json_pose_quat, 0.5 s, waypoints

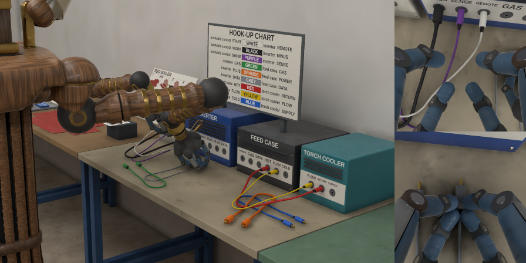R 750 1 15, 57 6 -82, -50 -77 -40, 9, tips 0 -18 178, 19 0 179, 4 10 172, -10 -5 173. L 697 148 147, 57 7 -82, 66 -63 40, 47, tips 0 42 179, 42 0 179, 0 -25 179, -25 0 179. Base. Camera -699 -1925 821, 58 77 -26, 80 -60 1
{"right": {"position": [0.750, 0.001, 0.015], "rotation": [0.129, -0.901, 0.314, -0.270], "gripper": 0.009, "thumb": [0.000, -0.018, 0.178], "index": [0.019, 0.000, 0.179], "middle": [0.004, 0.010, 0.172], "ring": [-0.010, -0.005, 0.173]}, "left": {"position": [0.697, 0.148, 0.147], "rotation": [0.097, 0.858, 0.418, 0.284], "gripper": 0.047, "thumb": [0.000, 0.042, 0.179], "index": [0.042, 0.000, 0.179], "middle": [0.000, -0.025, 0.179], "ring": [-0.025, 0.000, 0.179]}, "base": [0.000, 0.000, 0.000]}

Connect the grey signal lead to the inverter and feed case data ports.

{"right": {"position": [0.742, -0.014, 0.062], "rotation": [0.132, -0.899, 0.314, -0.275], "gripper": 0.001, "thumb": [0.000, -0.012, 0.176], "index": [0.012, -0.001, 0.176], "middle": [-0.002, 0.001, 0.167], "ring": [0.002, -0.001, 0.165]}, "left": {"position": [0.701, 0.108, 0.133], "middle": [0.000, -0.025, 0.178]}}
